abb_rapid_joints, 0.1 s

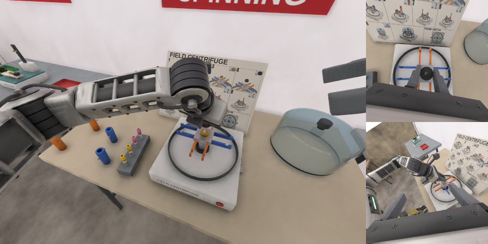R joints 36 66 26 142 -60 86 24, 271 -187 401, 45 71 -54, 77 -62 -16, 110. L joints 78 12 -77 108 -127 87 59, 438 -79 193, 47 -29 -84, -53 -85 0, 30. Torso joints 388. Base. Head -1 44. Camera 122 -2 486, 72 -2 -69, -2 -100 0
T_ROB_R: MoveAbsJ [35.6,66.1,25.5,142.3,-59.9,85.9,24.1], vmax, fine, tool0;
T_ROB_R: g_MoveTo 110.0;
T_ROB_L: MoveAbsJ [77.9,11.6,-77.2,107.7,-127.4,86.6,59.1], vmax, fine, tool0;
T_ROB_L: g_MoveTo 30.2;
Set_torso [388.4];
Set_base [0.0,0.0,0.0];
Set_head [-1.4,43.5];

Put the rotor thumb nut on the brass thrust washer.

T_ROB_L: MoveAbsJ [76.4,11.8,-78.7,107.4,-129.2,85.2,59.2], vmax, fine, tool0;
T_ROB_L: g_MoveTo 20.1;
Set_base [-0.2,0.0,0.0];
Set_head [-1.3,43.4];
